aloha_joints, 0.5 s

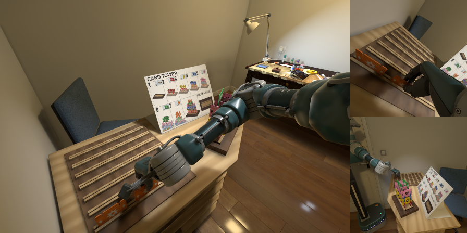R joints 38 60 -71 124 17 -84 97, 439 -223 62, 0 0 -100, 87 -49 0, 2, tips 15 38 125, 24 56 126, 7 56 125, -10 41 66, -21 39 60. Torso joints 764. Base. Camera 253 30 544, 29 -78 -56, -93 -36 2
[0.656, 1.053, -1.243, 2.158, 0.292, -1.459, 1.688, 0.02, 0.015, 0.038, 0.125, 0.024, 0.056, 0.126, 0.007, 0.056, 0.125, -0.010, 0.041, 0.066, -0.021, 0.039, 0.060, 0.764, 0.000, 0.000, 0.000]

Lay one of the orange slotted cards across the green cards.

[0.652, 1.049, -1.244, 2.152, 0.286, -1.454, 1.690, 0.00, 0.016, 0.053, 0.119, 0.022, 0.049, 0.123, 0.006, 0.049, 0.122, -0.010, 0.041, 0.064, -0.020, 0.039, 0.057, 0.764, 0.000, 0.000, 0.000]
